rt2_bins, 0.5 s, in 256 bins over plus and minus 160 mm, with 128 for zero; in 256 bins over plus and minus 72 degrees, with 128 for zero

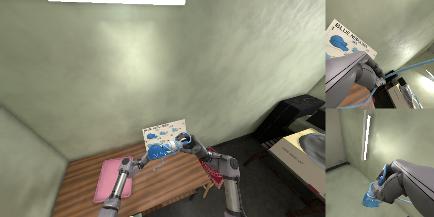R 517 -44 596, -45 82 34, 88 35 33, 27, tips 13 29 124, 23 71 125, 5 72 126, -12 43 56, -28 40 51. L 614 56 303, 5 -100 0, -100 -5 2, 0, tips 15 -37 125, 21 -53 126, 5 -51 127, -11 -47 122, -28 -49 109. Base. Head 6 40. Camera 245 9 1028, 76 8 -64, 10 -99 0

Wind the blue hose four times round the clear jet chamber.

0 36 108 72 92 146 149 221 128 128 128 128 128 128 128 128 128 128 128 128 128 128 128 111 120 104 162 114 112 255 128 128 128 128 128 128 128 128 128 128 128 128 128 128 128 128 128 128 128 128
